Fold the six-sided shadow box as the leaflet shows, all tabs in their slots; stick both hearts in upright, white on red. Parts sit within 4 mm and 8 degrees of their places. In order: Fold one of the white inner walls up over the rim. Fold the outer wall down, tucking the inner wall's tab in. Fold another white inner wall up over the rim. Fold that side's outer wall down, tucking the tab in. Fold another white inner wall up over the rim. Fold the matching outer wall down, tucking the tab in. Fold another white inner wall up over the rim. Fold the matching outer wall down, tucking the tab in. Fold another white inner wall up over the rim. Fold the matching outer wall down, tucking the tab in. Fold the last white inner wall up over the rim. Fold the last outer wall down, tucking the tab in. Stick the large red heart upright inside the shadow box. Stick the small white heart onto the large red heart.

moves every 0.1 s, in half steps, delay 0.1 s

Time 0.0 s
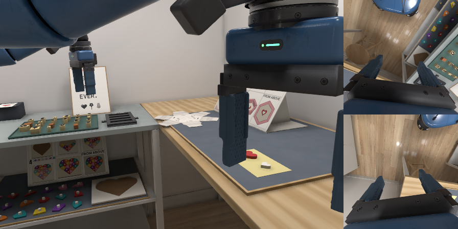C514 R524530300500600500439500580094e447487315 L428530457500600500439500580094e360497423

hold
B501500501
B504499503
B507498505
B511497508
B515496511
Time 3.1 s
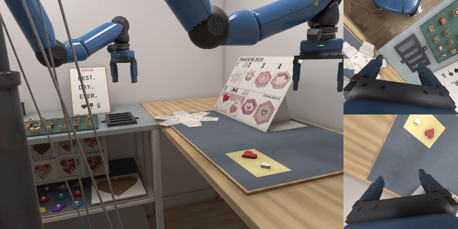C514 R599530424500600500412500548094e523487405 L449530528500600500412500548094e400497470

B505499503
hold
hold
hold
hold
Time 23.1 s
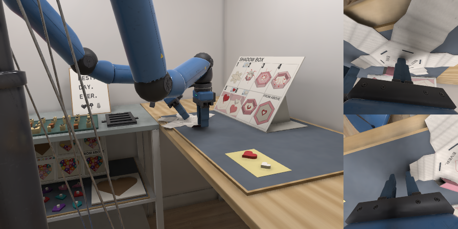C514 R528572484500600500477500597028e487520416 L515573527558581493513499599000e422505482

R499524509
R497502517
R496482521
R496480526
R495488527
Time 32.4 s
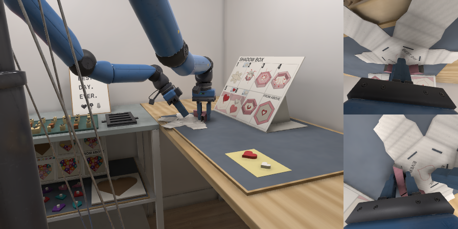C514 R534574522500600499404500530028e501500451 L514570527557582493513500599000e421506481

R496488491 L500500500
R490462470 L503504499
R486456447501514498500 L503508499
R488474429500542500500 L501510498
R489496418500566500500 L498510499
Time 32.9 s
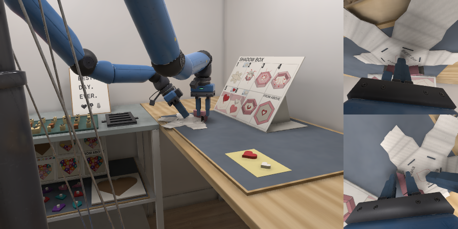C514 R531567514500600500407500538028e497506443 L515571527557582493513500599000e421506481

R491508412500578500500 L498510499
R492514410499582502500 L500510500
R491514412499582502500 L500510500
R492520422500572500500 L500514500
R495534440497556501500
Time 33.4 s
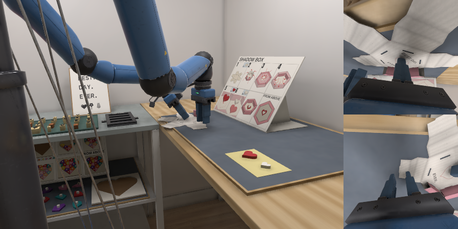C514 R528569490500600501457499590028e490518423 L515573527557582493513500599000e422505482

R499538464497536501500
R501526487500516500500
R501514498
hold
hold
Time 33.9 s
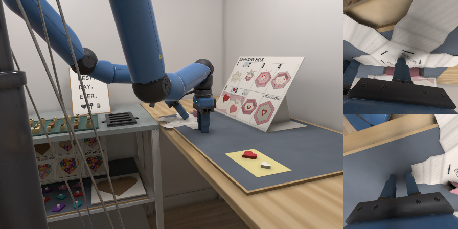C514 R528575483500600500479500598028e487520415 L515573527557582493513500599000e422505482

R500504512
R498502518
R499492516
R500482512
R499474513
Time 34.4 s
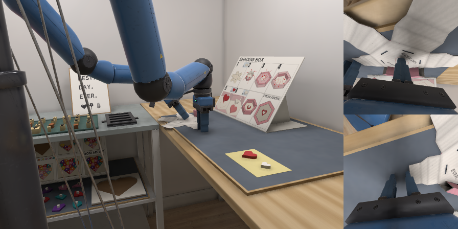C514 R528574484500600500479500598027e487520416 L515573527557582493513500599000e422505482

R497472520
R498474527
R495478530
R497488524
R501496510
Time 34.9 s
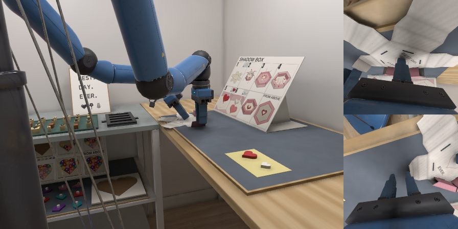C514 R526567489500600500478500598028e489519420 L515573527557582493513500599000e422505482

R505504489
R507512474
R508524472
R508534479
R503534495
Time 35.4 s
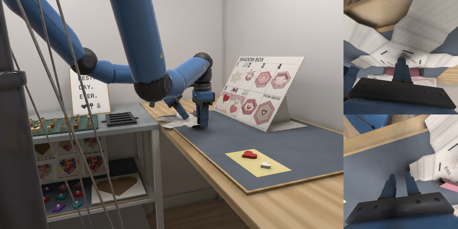C514 R528572484500600501478500598028e487520416 L515573527557582493513500599000e422505482

R499524509
R498504518
R498484522
R498478527
R497486528
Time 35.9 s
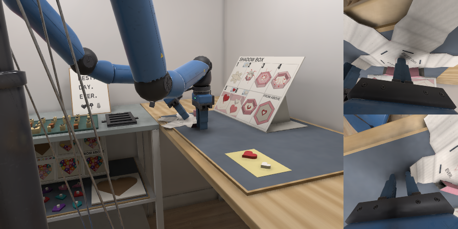C514 R527571488500600500478500598028e488519419 L515573527557582493513500599000e422505482

R497504524
R498516518
R499518509
R501512503
R502496504
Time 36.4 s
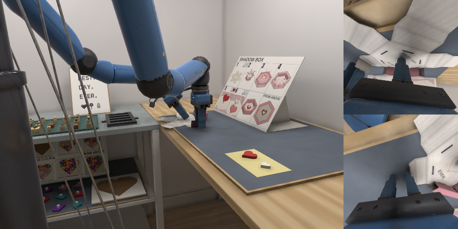C514 R526573491500600500478500598028e489519421 L515573527557582493513500599000e422505482

R500480507
R499470516
R498468522
R494470532
R493474538
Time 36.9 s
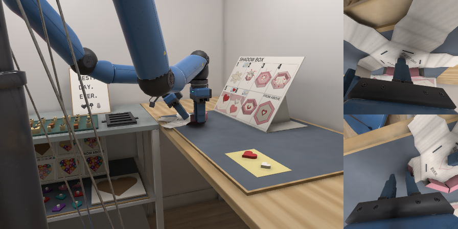C514 R525566495500600500478500598028e490517425 L515573527557582493513499599000e422505482

R494482541
R494492541
R494500541
R494506536
R497516524
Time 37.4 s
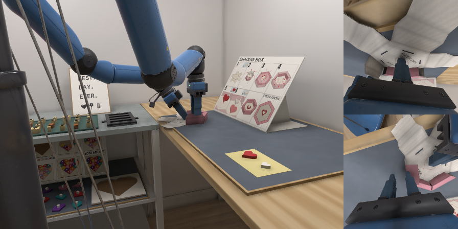C514 R523563505500600500478500598028e491514431 L515573527557581493513500599000e422505482

R499524513
R502532501
R504536490499500502500
R506526483508500503500
R507504485520500505500
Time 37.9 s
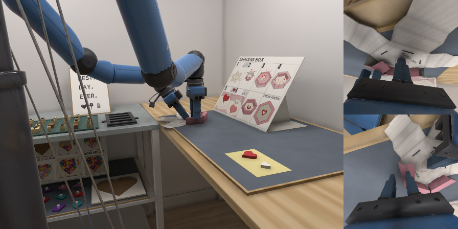C514 R523568506499600502478498598028e491513433 L515573527558581493513500599000e422505482

R507488485529500506500
R504482490531500507500
R503488495518500504500
R503496499506500501500
hold
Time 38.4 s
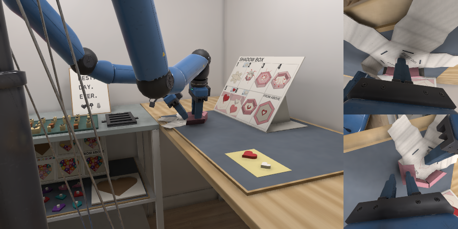C514 R523565503495597524479476595028e489519420 L515573527557582493513499599000e422505482

hold
R502512501508500503500
R502520501518500504500
R501524506518500504500
R501526510512500503500
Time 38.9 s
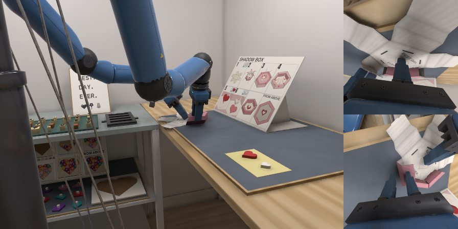C514 R523567503493594532480467592028e488520417 L515573527557582493513500599000e422505482

R499524516
R497518520498500499500
R496512521488500497500
R496508521480500497500
R497506520477500495500
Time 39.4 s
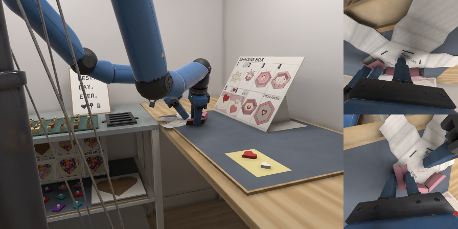C514 R522572508493595530479469593028e488519419 L515573527557582493513500599000e422505482

R499504516474500493500
R500502512471500494500
R501500510471500494497
R500500507482500496496
R501500503494500499509
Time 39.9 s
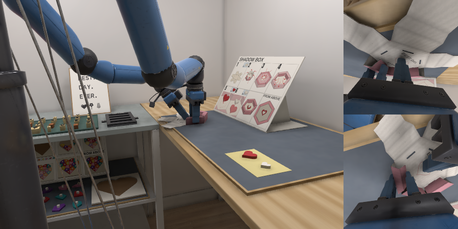C514 R522572511499600506478494597027e491513433 L515573527557582493513500599000e422505482

hold
hold
hold
hold
hold
hold
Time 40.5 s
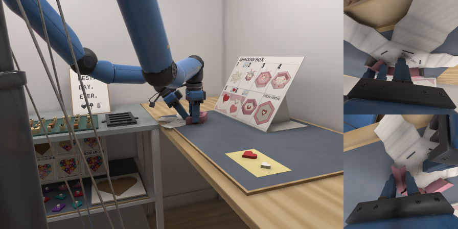C514 R522572511499600505478495597028e491513434 L515573527557582493513500599000e422505482

R501502503500500500490
R501502503500500500490
R502502501500500500490
hold
hold
R501502503499500502495
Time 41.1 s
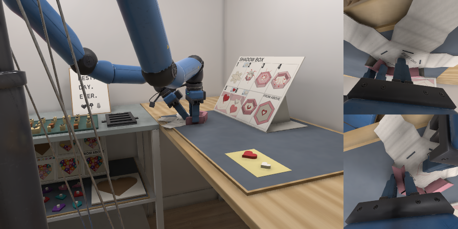C514 R522572511499600506478494597020e491513434 L515573527557582493513500599000e422505482

hold
hold
hold
hold
R502506501498500499500
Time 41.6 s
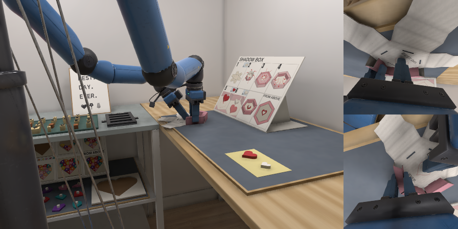C514 R522572511499600505478495598018e491513434 L515573527557582493513500599000e422505482

R502512504494500499500
R502518504491500499500
R502522504
R501522503497500501500 L498510499
R501516503 L498504499
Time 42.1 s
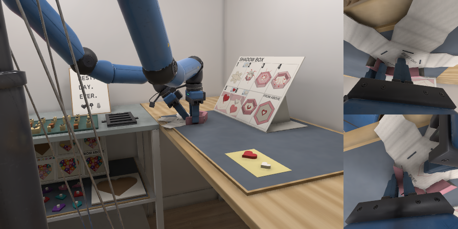C514 R522573511500600501478499598018e492511437 L515573527558581493513499599000e422505482

R501510503 L499496497
R502506501 L501488498
R506504501500492500500 L501484503
R514502504500476500500 L499488502
R521502508500460500500 L499494502
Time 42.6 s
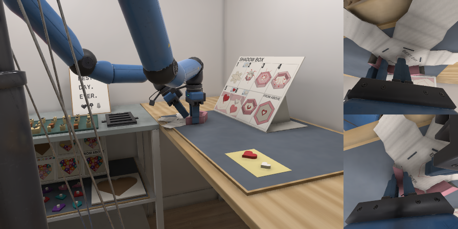C514 R522574511500600500473500596018e493511438 L514570527557582493513500599000e421506481

R526502511500448500500 L500498500
R529502518500436500500
R530502523500428500500 L498500499
R527502528501428498500
R523502528501434498500
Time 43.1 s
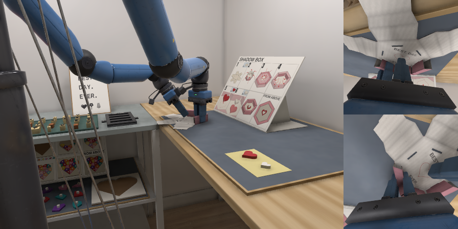C514 R530574516500600500425500567017e498505445 L514570527557582493513500599000e421507481

R516502527500442500500
R511502523500454500500
R507502516500470500500
R502502508503486499500
hold
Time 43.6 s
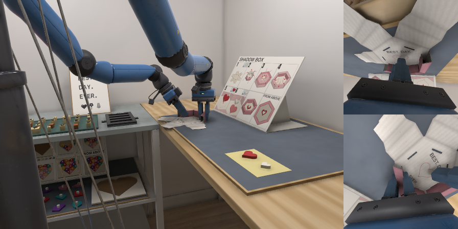C514 R533574521500600499405500530017e501500451 L514570527557582493513500599000e421507481

R500502500500500500500
hold
hold
R499502502500502500510
hold
hold
